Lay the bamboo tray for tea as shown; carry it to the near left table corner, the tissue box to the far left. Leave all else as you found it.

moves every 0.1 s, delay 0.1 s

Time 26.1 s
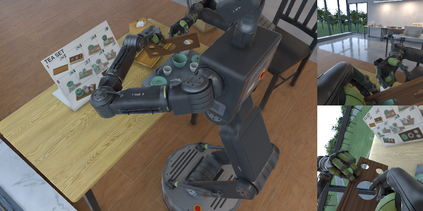C552 R527709528500489401409542496038t515510624i515583626m506544574r490540566l478539560e617716542 L508707511562574528515524404002t514468624i525451625m505450625r490457556l478458551e459687401

L500499499
R500499498
R501500496500501501500 Lt503479493i495510495
R501502492499501503500
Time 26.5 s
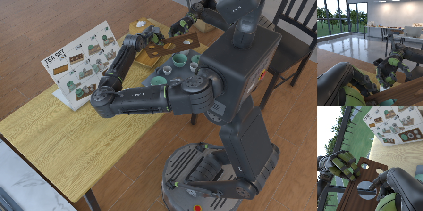C552 R527709528499489401409542496038t515510624i515583626m506544574r490540566l478539560e617716542 L508707511562573528516524404002t514468624i525451625m505450625r490457556l478458551e459688402

R501504487499502506500
R501505483498502508500
R502504483498502507500
R501502484499501505500
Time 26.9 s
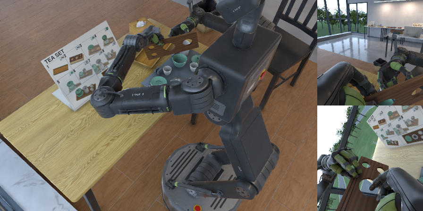C552 R528712524498487401406535497038t515510624i515583626m506544574r490540566l478539560e619720538 L508707511562573528516524404002t514467624i521450625m505450625r490457556l478458551e459688402

R501501486
R500500489
R501500492
R501500494
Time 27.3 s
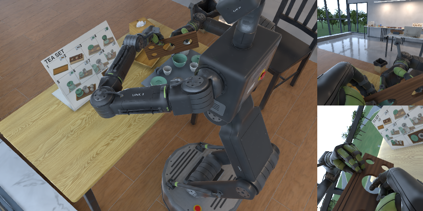C552 R528713518498486401405530498038t515510624i515583626m506544574r490540566l478539560e621723535 L508707511562573528516524404002t514467624i521450625m505450625r490457556l478458551e459688402

hold
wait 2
Rt500505500i500496500
hold
Rt500505500i500496500
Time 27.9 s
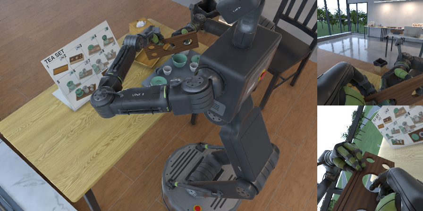C552 R528713517498486401405531498037t515511624i515582626m506544574r490540566l478539560e622723534 L508708511562573528516524404002t514467624i521450625m505450625r490457556l478458551e459688402

Rt500504500i500495500
Rt500503500i500495500
Rt500503500i500494500
Rt500504500i500494499
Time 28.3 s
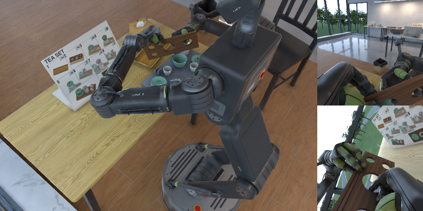C552 R528713517498486401405531498029t515517624i515576626m506544574r490540566l478539560e622723534 L508707511562573528516524404002t514467624i521450625m505450625r490457556l478458551e459688402

Rt500504500i500499499
Rt500504500
Rt500504500 Lt502480493i500511496m501509495
Rt500504500i500501500
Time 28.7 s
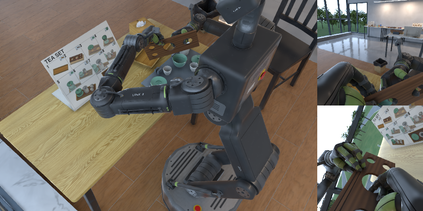C552 R528713517498486401405531498024t515521624i515575625m506544574r490540566l478539560e622723534 L508707511562573528516524404002t514467624i521449625m505450625r490457556l478458551e459688402

Rt500504500
Rt500504500
Rt500502499i500498500
Rt501508498i501491499m500500498r500501498l501500498
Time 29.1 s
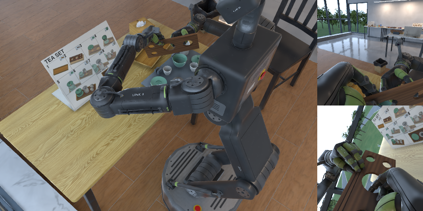C552 R528713517498486401405531498021t515524624i515576625m506544574r490540566l478539560e622723534 L508707511562573528516524404002t514468624i524451625m508450625r490457556l478458551e459688402

Rt501514496i501484497m500500497r500500497
Rt501516496i501483497m500500497l501500497
Rt501516496m500500497r500500497l501500497
Ri502484497m500500497r500500497
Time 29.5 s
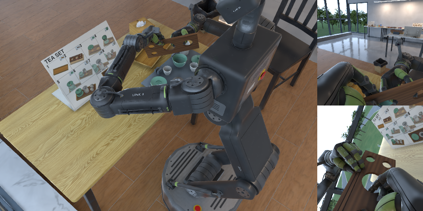C552 R528713517498486401405531498018t515526624i515574625m506544572r490540564l479539558e622723534 L508708511562573528516524404002t515468624i524451625m508450625r490457556l478458551e459688402

Rm500500497r500500497l501500497
Rm500500497r500500497
Lt501489497i498505498m499504498
Rm500500497r500501497l500500498 Lt500501500i500501500m500501500
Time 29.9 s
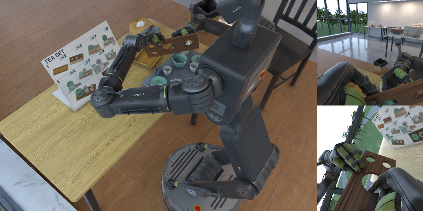C552 R528713517498486401405531498018t515526624i515573625m506544568r490540561l479539555e622723534 L508707511562573528516524404002t515468624i524451625m508450625r490457556l478458551e459688402

Lt500502500i500498500m500498500
Rm500500497l500501498 Lt500504500i501493501m500496500
Lt500509500i500486499m501485500r500501502l500501501
Rm500501498r500501499l500501499 Lt501513499i501477498m500482500r500503503l501502505
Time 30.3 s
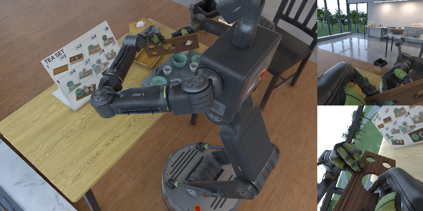C552 R528713517498486401405531498018t515526624i515573625m506544565r490540558l479539553e622723534 L508707511562573528516524404007t514471624i524450626m508448625r490457556l478458551e459688402

R500498498 Lt501507500i500483498m499486500r500502506l500501503
Lt500499500i499491500r500501504l501501506
Rr499501499l500501499 Lt500495500i499499501m498498500l501501504
Lr500500502
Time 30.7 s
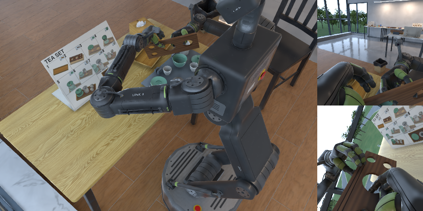C552 R528713517498486401405531498019t515526624i515573625m506545563r490541557l479540552e622723534 L508707511562573528516524404035t515480624i524429625m507431625r490460561l478460555e459688402

Lt500498500r500500502l500500502
Lr500500502l500500502
Lr500500502l500500501
Lr500500502
Lr500500502
L500497498
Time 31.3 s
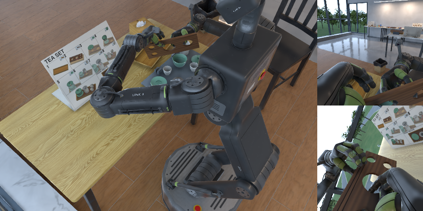C552 R528713517498486401405531498019t515526624i515573625m506545563r490542556l478541551e622723534 L508707511562573528516524404030t515476624i524430625m506430625r490460565l478461560e459688402

L499495497
L497488496
L494479494
L491474492500499500500
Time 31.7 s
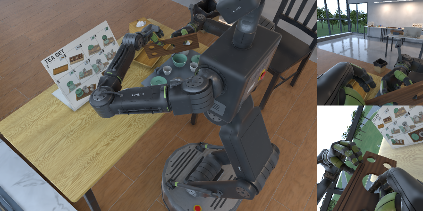C552 R528713517498486401405531498019t515526624i515573625m506545563r490542556l478541551e622723534 L507704510562573528516524404030t515476624i524430625m506430625r490460566l479461560e459687401

L489475492500497499500e496485492
R500500499501501500500 L487483494500494498500
R499501501501502499500 L484496497499490496500
R499504504503505497500 L482508499498486495500
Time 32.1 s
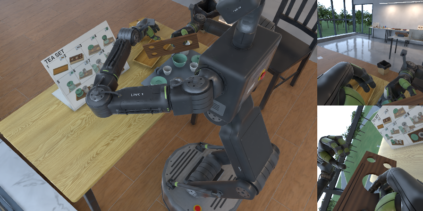C552 R528713517497486401405531499019t515526624i515573625m506545563r490542556l478541551e622723534 L502696508561572532523523405030t515476624i524430625m506430625r490460566l479461560e458681397

R497508506505508494500 L480516500498483494500
R496511508506509493500 L479518499499483494500
R496513510507511492500 L477517497499483495500
R495514510508512491500 L476517495499482495500
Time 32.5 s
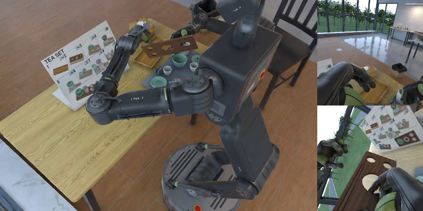C552 R526718520484495401409539513019t515526624i515573625m506545563r490542556l478541551e625721535 L492702509558567546547518414030t515476624i524430625m506430625r490460566l479461560e458684392

R495514510509513490500 L475517494499482494500
R495514510509513490500 L475516492499483494500
R495514510508512491500 L473516490498482495500
R494514510508512491500 L473517488498482495500
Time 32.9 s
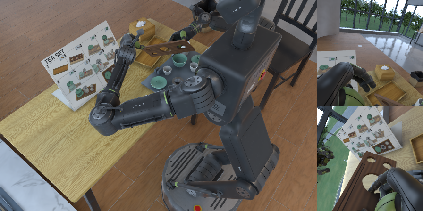C552 R522725526466511407420548535019t515526624i515573625m506545563r490542556l478541551e631715537 L481710506549564559570511429030t515476624i524430625m506430625r490460566l479461560e461691386

R494514510509513491500 L474517485499482495500
R494513510509513490500 L474517483499482496500
R494513510508512490500 L474517482499482496500
R494514510508512491500 L474518480498482496500
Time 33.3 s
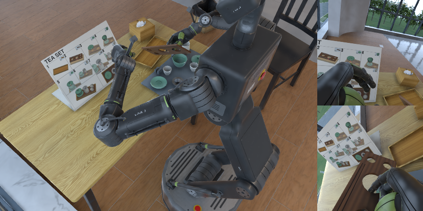C552 R519733531452529417436553556019t515526624i515574625m506545563r490542556l478541551e633710540 L468718500536562570587504451030t515476624i524430625m506430625r490460566l479461560e464698379

R494514509509512491500 L475518477498482496500e508508485
R494513509509513491500 L475518475499482496500e508506484
R493513509508513491500 L476518473499482497500
R493514509508513490500 L477518471498482497500
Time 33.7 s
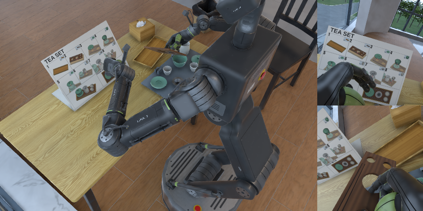C552 R516740536443546432455552573019t515526624i515574625m506545563r490542556l478541551e631709542 L456726490520562576597498477030t515476624i524430625m506430625r490460566l479461560e468702372

R493514509509512490500 L477517470498482497500
R492514510509512491500 L478518468498482497500
R492514510509513491500 L480517465498481498500e507501484
R493514510509513490500 L482516463498481499500e507499484
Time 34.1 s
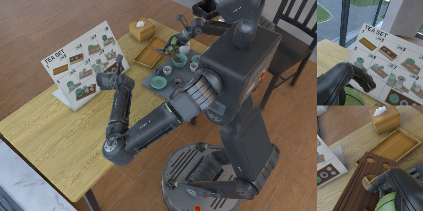C552 R512748541439561450477547585019t515526624i515574625m506545563r490542556l478541551e624715540 L446734476501563577600493504030t515476624i524430625m506430625r490460566l479461560e473705365

R493514510509512490500 L483516461498482499500e508499484
R492514510509512491500 L483516460497482499500e508498484
R492515509509513491500 L484515459497482499500e507497485
R492514509508513490500 L487513457497482500500e507496485
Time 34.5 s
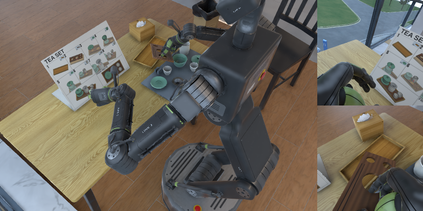C552 R508755547441575470500537593019t515526624i515574625m506545563r490542556l478541551e614722538 L438742459481566572594492532030t515476624i524430625m506430625r490460566l479461560e476704357

R492515510508512490500 L490512455497481501500e507495484
R492514510509512490500 L491510453497481502500
R492515510509513490500 L492509451496482502500
R492515510509513491500 L494508454497483502500
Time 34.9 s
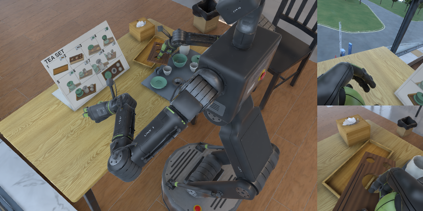C552 R505762552450586491523523595019t515526624i515574625m506545563r490542556l478541551e601726534 L432747438461569561582495557030t515476624i524430625m506430625r490460566l479461560e480701350

R492515510509512491500e467502493 L494507459497484502500
R492514509508511491500 L496506469497488501500
R493512509507510492500t500515496i502483496r500501499 L498504480498492501500
R495509507506508494500 L499501489
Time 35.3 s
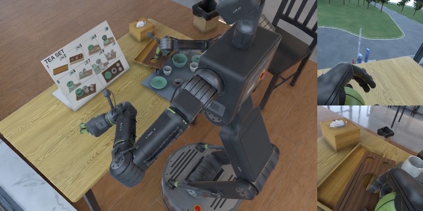C552 R501770557462592511542507591019t515526624i515574625m506545563r490542556l478541551e587728530 L430751422448570549568499573030t515476624i524430625m506430625r490460566l479461560e482698345

R497505504504506496500 L500499496499498500500
R499502502502503498500
L502498500500500500500
L502499500
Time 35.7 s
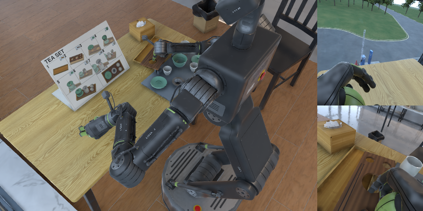C552 R500772559468593518548500588019t515526624i515573625m506545563r490543556l478541551e580728527 L429751420447571547566500575030t515476624i524430625m506430625r490460566l479461560e483698344

hold
hold
hold
hold
R502499502 L502498501
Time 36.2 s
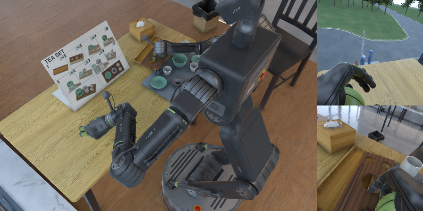C552 R500772559468593518548500588019t515526624i515573625m506545563r490543556l478541551e580728527 L429751419447571547566500575030t515476624i524430625m506430625r490460566l479461560e483698344

R503499502 L502498502
hold
R501499500
hold
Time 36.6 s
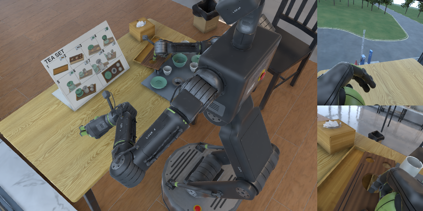C552 R500772559468593518548500588019t515526624i515573625m506545563r490543556l478541551e580728527 L429751420447571547566500575030t515476624i524430625m506430625r490460566l479461560e483698345

hold
R499499504501501500500
R497500509
R493502517501502501500
R490503524502502501500
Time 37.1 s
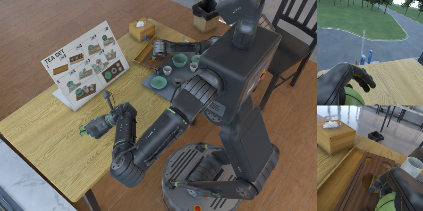C552 R499773561468593518549500587019t515526624i515573625m506545563r490543556l478541551e579727527 L429751420447571547566500575030t515476624i524430625m506430625r490460566l479461560e483698345

R488504529502502501500
R487504530502503501500
R490506525502503501500
R493509518
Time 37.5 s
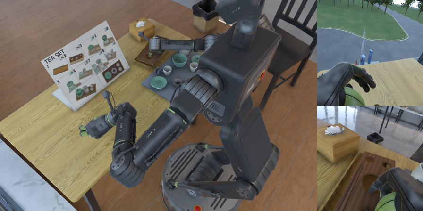C552 R494775573468592522552498585019t515526624i515573625m506545563r490543556l478541551e571724527 L429751420447571547566500575030t515476624i524430625m506430625r490460566l479461560e483698345

R497511510501501500500
R500511504
R501510500
R501508500
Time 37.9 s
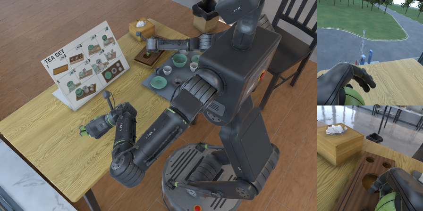C552 R491780578468592523554497584019t515526624i515573625m506545563r490543556l478541551e565722526 L429751420447571547566500575030t515476624i524430625m506430625r490460566l479461560e483698345

R501506499
R501503499
Rt502514497
hold
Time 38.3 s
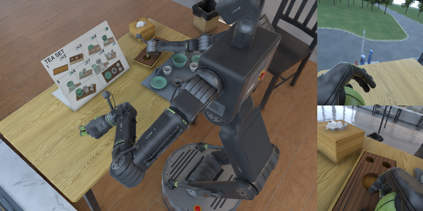C552 R491783578468592524554497584019t515526624i515574625m506545563r490543556l478541551e564722524 L429751420447571547566500575030t515476624i524430625m506430625r490460566l479461560e483698345

hold
hold
Rt500509498i501490498
Rt500501500i500498500
Rt500498500i500502500
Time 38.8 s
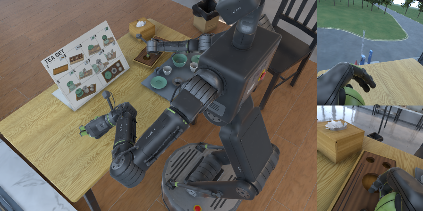C552 R491783578468592524554497584019t515526624i515574625m506545563r490543556l478541551e564722524 L429751420447571547566500575030t515476624i524430625m506430625r490460566l479461560e483698345

Rt500496500i500503500
Rt500491500i501505500m500499502r500499501l500499501
Rt499489500i500505500m500499505r500499502l501498503
R501500500t499488500i500501500m500498507r500500505l501498505
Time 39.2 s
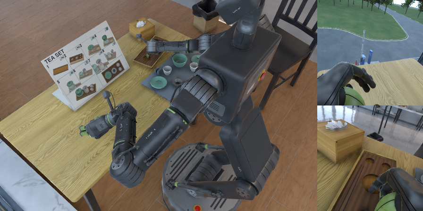C552 R491783578468592524554497584023t516524624i515578625m506545563r490542556l478541551e564722524 L429751420447571547566500575030t515476624i524430625m506430625r490460566l479461560e483698345

Rt499489501m500499507r500499504
Rt499491501m500500506r500499507
Rt498493501l500501503
Rt498496500r500499505l500500504
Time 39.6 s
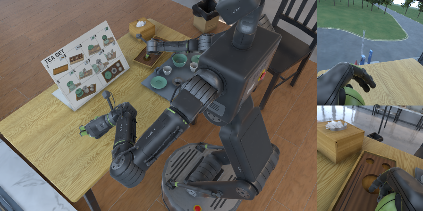C552 R491783578468592524554497584033t516513624i515579625m506543572r490541561l479539556e564722524 L429751420447571547566500575030t515476624i524430625m506430625r490460566l479461560e483698345

Rm500500501r500500502
Rt497498500
R501500500t497499500
R501497500t497500500
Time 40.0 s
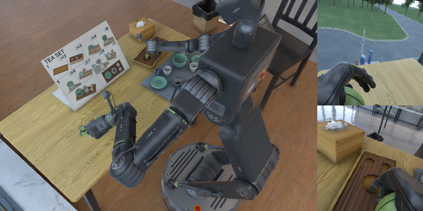C552 R491783578468592524554497584035t516512624i515579625m506543574r490540566l478539559e564722524 L429751420447571547566500575030t515476624i524430625m506430625r490460566l479461560e483698345

R501492499e502497505
R502484500t500502500e505496507
R502478499500499501500t501503500e508498508
R503475494500497501500t502503500
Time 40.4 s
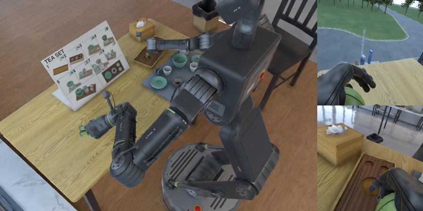C552 R491779578468592524554497584034t513512624i515579625m506543574r490540566l478539559e566721526 L429751420447571547566500575030t515476624i524430625m506430625r490460566l479461560e483698345

R504478491500496500500
R503488495
hold
hold
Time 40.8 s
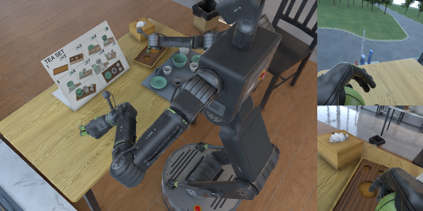C552 R492772575467592522551497586032t515515624i515579625m506543574r490540566l478539559e570722529 L430751420447571547566500575030t515476624i524430625m506430625r490460566l479461560e483698345

hold
R505495486500494501500t500490500i500510500
R509493472500488501500t500479500i500521500
R511496465500485501500t500475499i500525499
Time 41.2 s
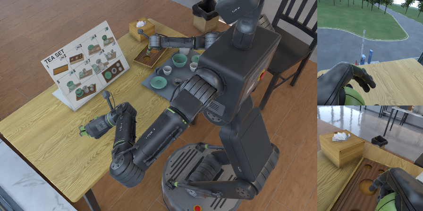C552 R493771571465591520545498589039t515510625i515584626m506543574r490540566l478539559e573723530 L429751420447571547566500575030t515476624i524430625m506430625r490460566l479461560e483698345

R511498463499483501500t500482498
R511500463499483501500e529506504
R510500463499483502500e527504504
R510500462499483502500e525503502
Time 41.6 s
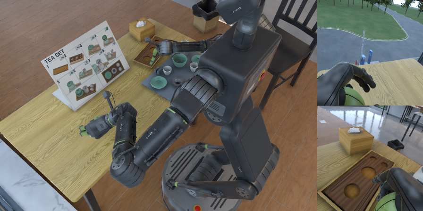C552 R497770555460591510522498598071t515488623i515604624m506543574r490540566l478539559e586727531 L429751420447571547566500575030t515476624i524430625m506430625r490460566l479461560e483698345

R511500462499483501500e523502501
R510500463499483501500e521501501
R510500463499483502500e520501501
R510500463499484502500e518500501
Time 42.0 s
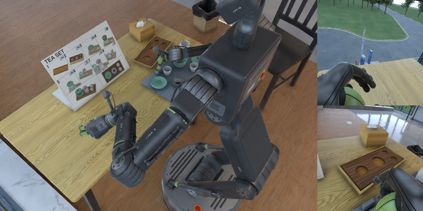C552 R501770538457590499496499600071t515488623i515604624m506543574r490540566l478539559e596728532 L429751420447571547566500575030t515476624i524430625m506430625r490460566l479461560e483698345

R510500463500484501500
R509499467500485501500
R508500472499487501500
R506500480499490501500
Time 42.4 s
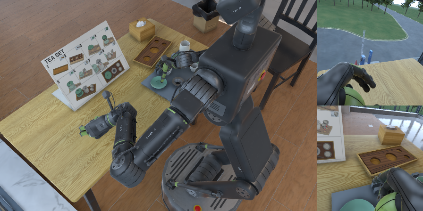C552 R505771522457590488473499596071t515488623i515604624m506543574r490540566l478539559e603728532 L429751420447571547566500575030t515476624i524430625m506430625r490460566l479461560e483698345

R504500488500494501500
R502499495
hold
hold
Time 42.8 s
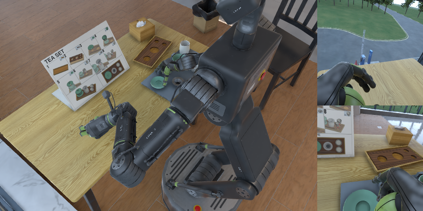C552 R506771518457589485466499594071t515488623i515604624m506543574r490540566l478539559e606728532 L429751420447571547566500575030t515476624i524430625m506430625r490460566l479461560e483698345

hold
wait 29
R501503500
R501508500499500500500
R500514500
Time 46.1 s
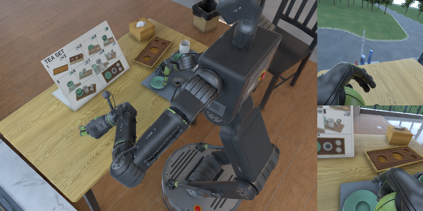C552 R506771518457589485466499594071t515488623i515604624m506543574r490540566l478539559e606728532 L429751420447571547566500575030t515476624i524430625m506430625r490460566l479461560e483698345

R499517500e498502498
R499516499500499500500
R499513499
R500509499
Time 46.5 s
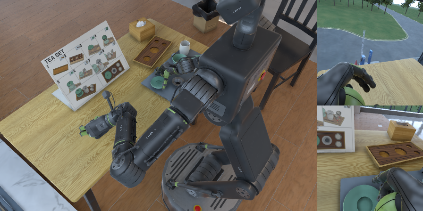C552 R506778518458589484465500594071t515488623i515604624m506543574r490540566l478539559e605729531 L429751420447571547566500575030t515476624i524430625m506430625r490460566l479461560e483698345

R500505499
hold
hold
hold
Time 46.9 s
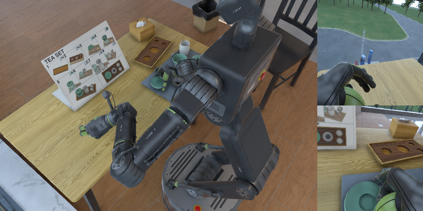C552 R505781517458589484465500594071t515488623i515604624m506543574r490540566l478539559e605730530 L429751420447571547566500575030t515476624i524430625m506430625r490460566l479461560e483698345

hold
Rt500509501i500495501
hold
Rt500508501i500495501
Rt500504501i500501500
Rt500510502i500495501m500500499r500500499l500500499
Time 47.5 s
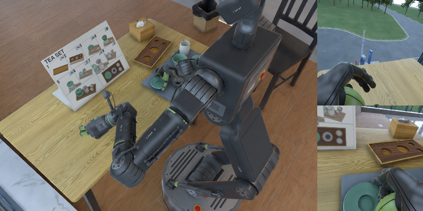C552 R505781517458589484465500594063t515493624i515598626m506543574r490540566l478539559e605730530 L429751420447571547566500575030t515476624i524430625m506430625r490460566l479461560e483698345

Rt500517503i500489502m500500497r500500497l501500497
Rt501517503i501484503
Rt501517502i500483503m500500497r500500497
Rt501516501m500500497r500500497l501501498
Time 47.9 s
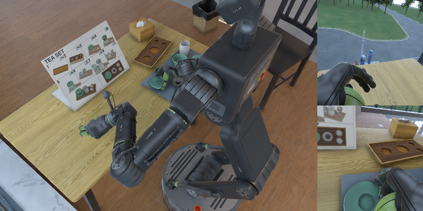C552 R505781517458589484465500594060t515497625i515599626m506543571r490540563l479539557e605730530 L429751420447571547566500575030t515476624i524430625m506430625r490460566l479461560e483698345

Rm500500497l501500498
Ri501485502m500500497r500500497l500500498
Rm500500497r500500497l500500498
R501499500
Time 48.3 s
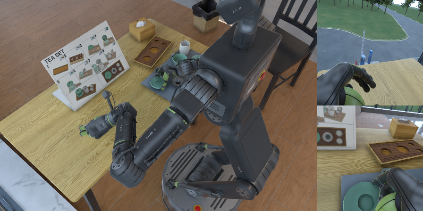C552 R505781517458589484465500594060t515496624i515598626m506544568r490540560l479540554e605730530 L429751420447571547566500575030t515476624i524430625m506430625r490460566l479461560e483698345

R501497500i500485502m500500497r500501497l500501498
R501495501
R501492501
R501488501m500501498r499501499l500501499
